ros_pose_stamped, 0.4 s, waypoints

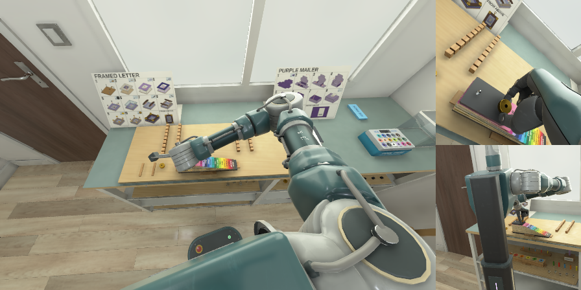R 458 -9 896, 0 0 -100, 96 -26 0, 11, tips 12 28 124, 17 63 125, 6 45 69, -10 42 62, -22 41 56. Base. Head -18 56. Camera 121 -25 1466, 53 -17 -83, -31 -95 0
pose: {position: {x: 0.4581, y: -0.0086, z: 0.8960}, orientation: {x: -0.795, y: -0.607, z: -0.001, w: 0.000}}
gripper: {position: 0.0109}
thumb: {thumb_x: 0.0123, thumb_y: 0.0282, thumb_z: 0.1242}
index: {index_x: 0.0169, index_y: 0.0631, index_z: 0.1250}
middle: {middle_x: 0.0061, middle_y: 0.0451, middle_z: 0.0690}
ring: {ring_x: -0.0100, ring_y: 0.0418, ring_z: 0.0616}
little: {little_x: -0.0215, little_y: 0.0407, little_z: 0.0560}
base: {forward: 0.0000, left: 0.0000, turn_left: 0.000}
head: {pan: -0.319, tilt: 0.977}

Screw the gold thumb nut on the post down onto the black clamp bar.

pose: {position: {x: 0.4581, y: -0.0079, z: 0.8963}, orientation: {x: -0.795, y: -0.607, z: -0.001, w: 0.000}}
gripper: {position: 0.0177}
thumb: {thumb_x: 0.0130, thumb_y: 0.0242, thumb_z: 0.1243}
index: {index_x: 0.0165, index_y: 0.0685, index_z: 0.1251}
middle: {middle_x: 0.0061, middle_y: 0.0451, middle_z: 0.0686}
little: {little_x: -0.0218, little_y: 0.0407, little_z: 0.0557}
